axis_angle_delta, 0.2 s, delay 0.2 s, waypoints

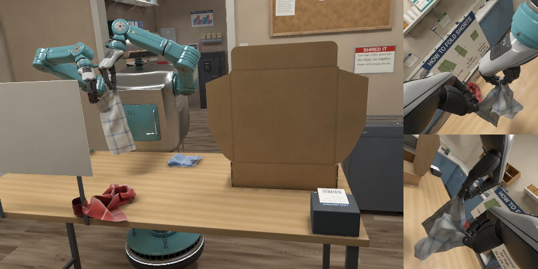R 485 -25 335, 9 6 -99, 84 54 10, 0, tips 17 42 123, 21 57 125, 4 57 124. L 484 65 387, -14 2 -99, -97 20 15, 0, tips 14 -39 125, 20 -51 126, 5 -50 125. Base. Camera 1676 760 536, -93 -27 -27, -26 96 -7

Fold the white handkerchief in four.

right position: 0.6 1.7 0.8; rotation: 0.53 -0.84 0.15 3.4; thumb: -0.1 0.5 -0.2; index: 0.0 -0.5 -0.2; middle: 0.0 -0.3 -0.1
left position: 0.8 1.2 1.6; rotation: 0.01 -0.11 0.99 4.5; thumb: 0.2 -1.5 -0.5; index: -0.1 0.9 -0.3; middle: 0.0 0.4 -0.2
base: 0.0 0.0 0.0
